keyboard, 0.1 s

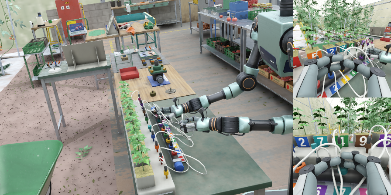R -26 768 1488, -97 8 -25, -25 -1 97, 2, tips 0 -11 129, 12 6 131, -12 10 131. L 86 678 1216, -86 14 50, 50 0 87, 2, tips 0 11 129, 12 -6 131, -12 -10 131. Base. Camera 843, -5 40 92, 99 12 0

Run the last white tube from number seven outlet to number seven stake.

R> d1 f4 s1 x2 L> x2
